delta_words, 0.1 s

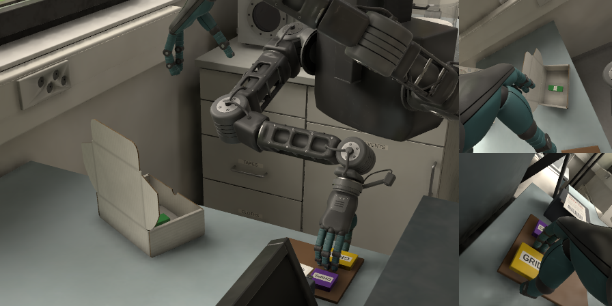R 232 838 1215, -2 100 -3, -48 -3 -88, 67, tips 15 6 124, 21 88 125, 4 88 125, -12 88 121. L -59 425 1326, 31 95 -8, 92 -33 -23, 96, tips 15 12 123, 21 -106 124, 4 -106 125, -12 -107 122. Base. Camera 859, 0 43 90, 100 1 0

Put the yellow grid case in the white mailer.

R right 0 close 3t500503500i500497500m500500499r500500500 L right 0t500500500i500500501m500499500r499500500
